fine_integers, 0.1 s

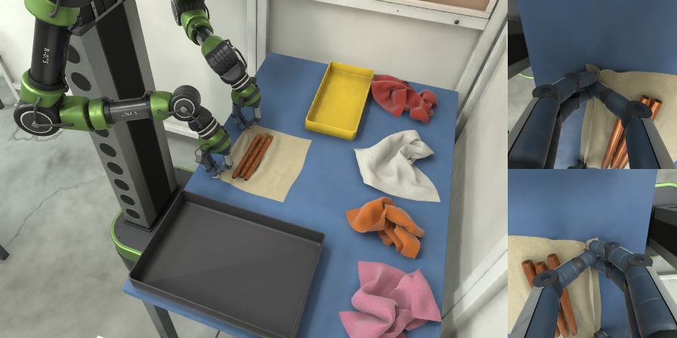R 300 -147 17, 0 0 -100, -100 0 0, 0, tips 0 -4 145, 12 5 147, -12 5 147. L 304 60 18, 0 0 -100, 100 0 0, 0, tips 0 4 146, 12 -5 147, -12 -5 147. Base. Camera 672 -813 892, -24 61 -75, 93 37 0
29976,-14673,1723,-22199,22205,-42,0,0,-360,14526,1151,468,14675,-1152,461,14678,30425,6020,1764,22197,22208,15,0,0,401,14559,1152,-504,14713,-1152,-473,14744,0,0,0

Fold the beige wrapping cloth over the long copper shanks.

30153,-14672,1903,-22221,22224,-20,39,0,1903,13188,1152,-1408,13691,-1151,-1410,13696,30681,6106,2047,22195,22262,34,0,0,-1886,13144,1151,1394,13761,-1152,1548,13702,-14,-13,0
